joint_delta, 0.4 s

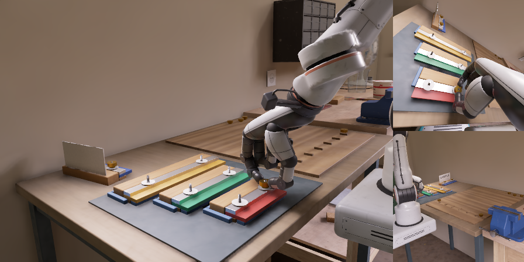R joints -74 -9 137 -64 74 98, 302 292 34, -1 0 -100, 94 -34 0, 7, tips 20 45 154, 26 84 156, 9 63 99, -14 59 88, -30 57 79. Torso joints 435. Camera -38 858 317, 67 -71 -24, -73 -68 -4

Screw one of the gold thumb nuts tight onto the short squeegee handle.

R499501500499503503507t504495500i500505500m500500500r500500500l500500500
